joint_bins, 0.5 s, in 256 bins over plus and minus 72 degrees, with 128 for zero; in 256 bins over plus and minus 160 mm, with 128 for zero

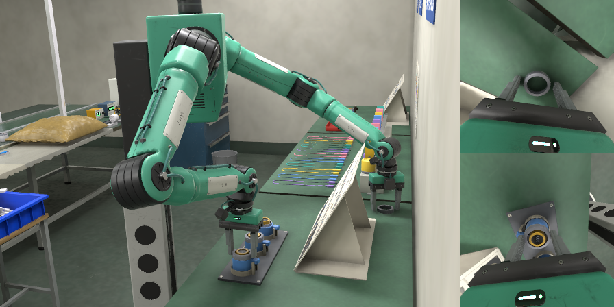R joints -25 56 -40 134 19 -77 170, 178 -270 66, -1 1 -100, -93 36 1, 56. L joints 62 14 -97 49 -103 62 -47, 679 137 16, -1 0 -100, 100 6 -1, 71. Torso joints 835. Base. Camera 195 -1530 684, -3 96 -26, 100 2 -5

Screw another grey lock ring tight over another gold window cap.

126 126 131 128 128 127 130 104 128 128 128 128 128 128 128 165 128 128 128 128
